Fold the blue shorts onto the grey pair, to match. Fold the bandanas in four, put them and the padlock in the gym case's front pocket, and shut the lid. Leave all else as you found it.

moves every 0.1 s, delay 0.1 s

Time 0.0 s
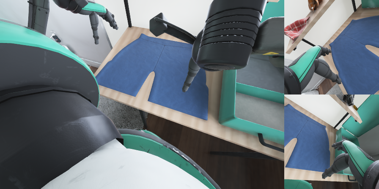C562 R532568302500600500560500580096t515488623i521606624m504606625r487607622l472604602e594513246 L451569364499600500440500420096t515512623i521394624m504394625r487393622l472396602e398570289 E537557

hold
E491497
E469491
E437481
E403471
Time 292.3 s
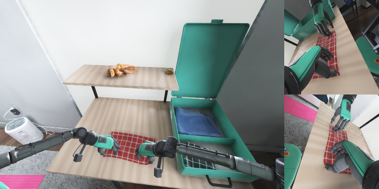C539 R502659309499600496409501542045t515517624i521576626m504577625r487577622l473579610e593580264 L450659318500600496401500488043t515482624i521424625m504424625r488423622l472421610e382571260 E506537

R498500500500485501500t500498500i500502500m500502500r500502500l500502500 L503501499500517500500
R498500499500487501500 L502501499500514500500t500502500m500498500r500498500
R499500499500490500500 L501500499499510500500
R500500499499494500500 L501500499499506500500
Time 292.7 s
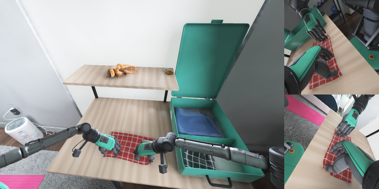C539 R501659309499600496403500523049t515515624i521578626m504579625r487579622l473581610e591576270 L451659317499600495401500511048t515485624i521421625m504421625r488421622l472419610e386574263 E506537

R499500500499497500500 L501500500500503500500
L500500500
R500500500
hold
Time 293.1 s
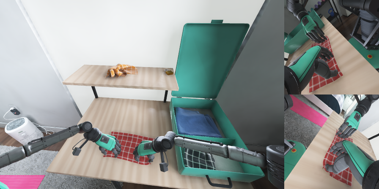C539 R501659309499600495402500518049t515515624i521579626m504579625r487579622l473581610e590576271 L451659317499600495401500515049t515485624i521421625m504421625r487421622l472419610e387575264 E506537

hold
R500502500 L499502500
R500505501501499500500 L498505501
R501508503 L498508502501500500500
R501509503501500500500 L498510502
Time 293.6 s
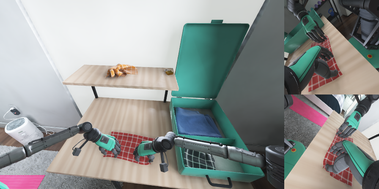C539 R501661309499600496402500518049t515515624i521579626m504579625r487579622l473581610e590577271 L450661318499600495401500515049t515485624i521421625m504421625r487421622l472419610e387576264 E506537

R501509503 L498509502501500500500
R501507502501500500500 L498506502
L498503502501500500500
Lt500501500
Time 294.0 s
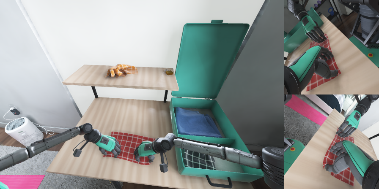C539 R501664310499600497402500518049t515515624i521579626m504579625r487579622l473581610e588578270 L450664319500600496401500515049t515485624i521421625m504421625r487421622l472419610e389577265 E506537

L499502500t500501500
hold
hold
R500502501 Lt500502500
R500503500
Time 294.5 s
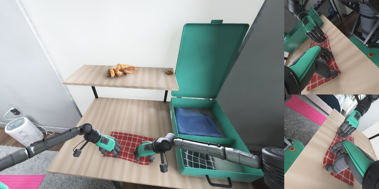C539 R501664310499600497402500518049t515515624i521579626m504579625r487579622l473581610e588578270 L450664319500600497401500515049t515485624i521421625m504421625r487421622l472419610e389577265 E506537

R500504500
L499503500m499500501
hold
R500503500m500501501
Rt500500501i500501500
Rt500501501i500499500r500498500l500499500 Lt500498500i500502500m500502500r500502500l501501500
R500503500t500506500i500497499m500499500r500494500l500494500 L500502500t501494500i500503500r500506500l501506500
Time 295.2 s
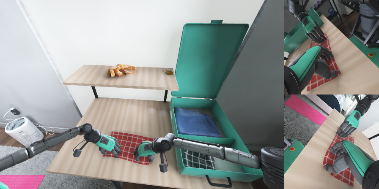C539 R501664311499600497402500518050t515514624i521579626m504578625r487579622l473581610e588579271 L450664319500600497401501515050t515486624i521421625m504421625r487421622l472419610e389577265 E506537

R499503500t501512498i500493499m500498499 L501503500t501486498i500507499m500503499
R498503500t501522496i500489498m500495499 L502503500t502477496i499512498m500506499r500505500l500505500
R498503500t502529493i499486498m500492499r500497500l500497500 L502502500t502472493i499515497m500509499r500504500l500503500
R498502500t502523494i499487498m500491499r500496500l500496500 Li499512497m500509499r500505500l500504500
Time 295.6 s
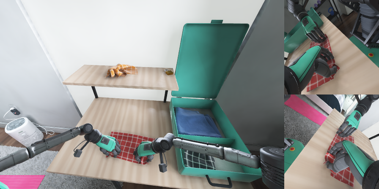C539 R500665311499600497402500518028t516529622i521570624m504575624r487573622l473575610e587579271 L450664319500600497401500515025t516469622i521431624m504426624r487427622l473425610e389577265 E506537

R499502500t501513496i500489498m500492499r500493500l500494500 L501502499t500491498i500507499m500508500r500506500l500506500
R499503500t500501501i500493499m500494500r500493500l500493500 L502502499t499502502i500502501m500506500r500507500l500507500
R500503500t499495503m500496500r500493500l500493500 L502502499t499506503m500505500r500506500l500506500
R500503500t499492504i500498500m500498501 L501502500t499507503i500499501r500505500l500505500
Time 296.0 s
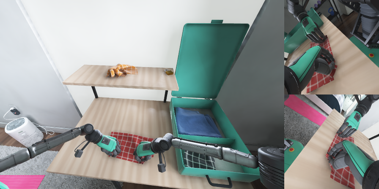C539 R499665311499600497402499518005t517544619i521562624m504566624r487566622l472568610e586579271 L451664318500600497401501515005t517457619i520440623m504433624r487434622l473432610e389578265 E506537

R500504500t499493503m500498501r500496499l500496500 L501502500t499506503m500503501r500504500l500504499
R500504500t499494502i500500501r500497499 L501503499t500505502i501498501
R500504500t500498501i500499501m500499501r500497500l500497500 L501503499t500502501i500500501m500502501r500503499l500502500
R499504500t500503499i500496500m500498500 L501503499t501494498i500503499m500503500r500503499l500502500
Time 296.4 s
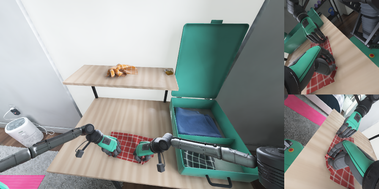C539 R498665311498600497402499518009t516538622i521561624m504563624r487561621l472563610e586579271 L452664319500600497401501515010t516463622i521440624m504436624r487438622l473437609e390578265 E506537

R499504500t500507498i500495499m500497500r501498500 L501503499t501491497i500505499m500503500
R499503500t501514495i500492498m500496499r501498500l500498500 L501503500t501485495i500507498m500505500r500502500l500502500
R499503500t502515494i500492497m500496499r500498500 L501502500t501486494i500508497m500505499
Rt502517493i500490497m500495499r500498500l500498500 L501502499t501487494i500508497m500505499r500502500l500502500
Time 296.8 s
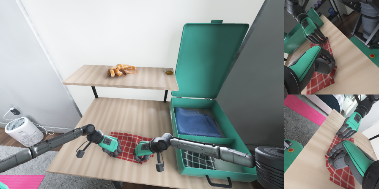C539 R497665311499600497402499518001t516542621i521557624m504560623r488559622l472561610e585580272 L453664318500600497401501515000t516454620i521444623m504441623r487441621l473439609e390578265 E506537

R500504499t502516493i499489496m500495499r500498500l500498500 L501503499t502487494i499509497m500505499r500502500l500502500
R500504499t502517492m500495499r500498500 Li499510497r500502500l500502500
R499504500i499488496m500495499r500498500l500498500 L501503500t502487494m501504499r500502500l500502500
R499503500t502517492m501495499 L502503500t503486494i500511496m501505499r500502500l500502500
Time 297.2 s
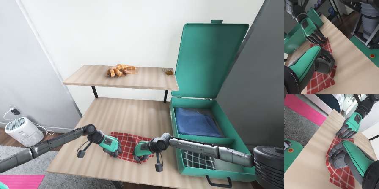C539 R497665312499600497402499518000t516544621i520557624m504558623r488556622l472558610e584580272 L454664318500600497401500515000t515453619i520445623m504443623r487444621l472442609e390579265 E506537

R499503500t502518492i500487496r500499500l500498500 Lr500502500l500502500
R499504500t502519491m501494498r500499500 L501503499t503485493i499511496m500505499l500502500
Ri499487495m500494498r500498500l500498500 Li499512496m500505499r500502500l500502500
R500503499t502520491i499487495 Lt503485493
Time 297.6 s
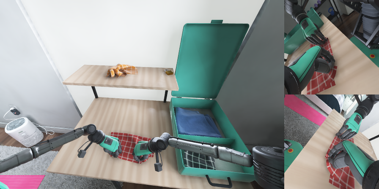C539 R496665312499600497402499518000t517543621i521556624m505557624r488555622l472556610e584580272 L455664318500600497401500515000t515452620i521445624m504445623r487446621l472444609e390579265 E506537

Rm500494498 Lt503484492m500505498l500501500
Ri499486495 L499503499t503483492i499513495r500502500l500502500
Rt502520490m500493497r500499500l500499500
Rt502521490
Ri499485494 Lm500505498
L500503499
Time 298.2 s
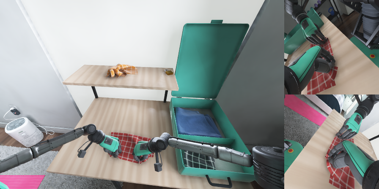C539 R496665311499600497402499518000t516543622i520556625m503557624r488552622l472554610e584580272 L455664318500600497401500515000t515452620i521446625m504447623r487449621l472447609e390579266 E506537

R501502501500500499500r500499500 L500501500t503483491
R501499501 L500499500i499514494r500501500
R501493503499500499500 L500492503l500501500
R501486506l500499500 L500485506499500500500
R501480510498500500500t503521490 L501481509498500500500
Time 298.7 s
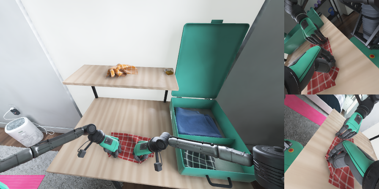C539 R496664312500600496402500518000t516544622i519556625m503556624r488552622l472554610e584579272 L455663318499600496401500515000t515451620i523446625m504449623r487449621l472447609e390578265 E506537

R501479512498500500500 L502480512497500501500t503484492
R501480515497500500500 L503480515497500501500
R501481515497500500500 L502482516497500501500
R501482515497501500500 L502484514497500500500t503484492
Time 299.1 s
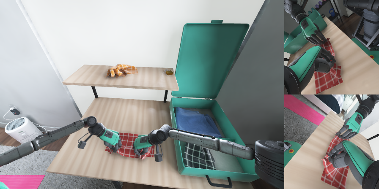C539 R496655316500600494402501518000t516544622i519557625m503556624r488551622l472553610e585576275 L455655323499600493401500515000t515451620i523447625m504449623r487450621l472448609e391577269 E506537

R501484512497500500500 L502485513497500500500
R501489509 L501490509m501504499
R501494505499500500500 L501494505
R500498502 Lt503483491i497514494r500501500
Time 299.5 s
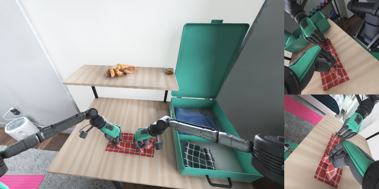C539 R497649321500599490402501518000t516544622i519557625m503556624r488551622l472553610e584574277 L456649328499599489401500515000t515450620i523447625m504448623r487450621l472448609e393576272 E506537

Ll500501500
hold
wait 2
R501500500 L500499501
R501499502501500500500 L500498502
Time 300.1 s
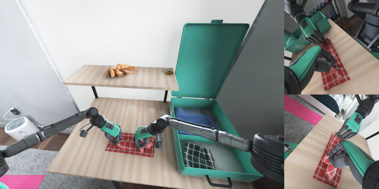C539 R497648322500599489402501518000t516544622i519557625m503556624r488551622l472553610e583574277 L456648328499599489401500515000t515451620i523446625m505449623r487451621l472449609e393576273 E506537

R501497506502500500500 L501497506501500500500
R501495510503500500500 L501496509503500500500
R501493515504500500500 L501493513504500500500
R502491519504500499500 L502491517505500499500
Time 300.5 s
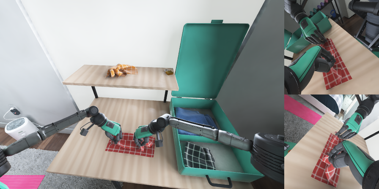C539 R497647324500600492402501518000t516544622i519557625m503556624r488551622l472553610e583573278 L457647331499600491401500515000t515451620i523446625m505449623r487451621l472449609e394576274 E506537

R502490521505500499500 L503490519506500499500
R502490522506500500500e497492507 L502490520506500499500
R502490522506500500500 L502490521506500499500
R502490523506500500500 L502491521506500499500
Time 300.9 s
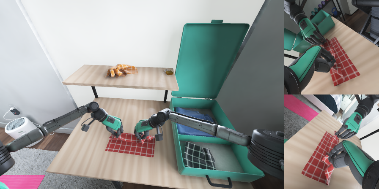C539 R498644333500600499402501518000t516544622i519557625m503556624r488551622l472553610e582571280 L457644338500600499401500515000t515451620i523446625m505449623r487451621l472449609e395575276 E506537

R502494523506500500500 L502494521506500500500
R502497523506500500500 L502497522506500500500
R502500523505500499500 L503500523505500500500
R503503523505500499500 L503504523505500499500
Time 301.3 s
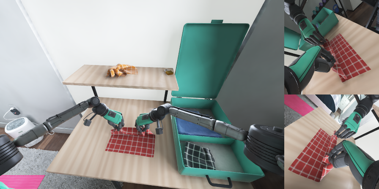C539 R499641343501600507402499518000t516544622i519557625m503556624r488551622l472553610e580570282 L458641348501600507401500515000t515451620i523446625m505449623r487451621l472449609e398576279 E506537

R502506523505500499500 L503506523505500499500
R502509522505500500500 L502508522505500500500
R501511518 L502510518
R502513512502500500500 L501513513502500500500
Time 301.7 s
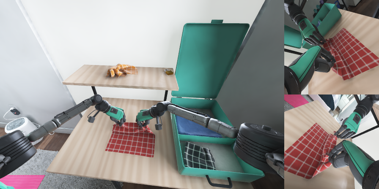C539 R500643353502599514402499518000t516544622i519557625m503556624r488551622l472553610e574571283 L460643357502599513401500515000t515451620i523446625m505449623r487451621l472449609e405577283 E506537

R501514505 L501515504500500500500
R500514497499500500500 L500514497499499500500
R499513488496500500500 L499513488497500501500e498501498
R498511482495500500500 L498511482495500501500
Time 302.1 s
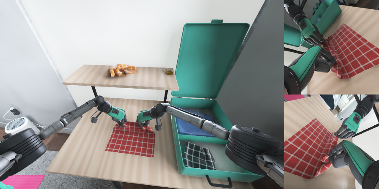C539 R501649355501599514402499518000t516544622i519557625m503556624r488551622l472553610e569573283 L460649360502599514401500514000t515451620i523446625m505449623r487451621l472449609e409579285 E506537

R498508478495500500500 L497508478494500501500
R498506477494500501500e509501497 L497506476494500500500
R498505476494501501500 L498505476494500500500
R497505476494500501500 L498505475494500500500
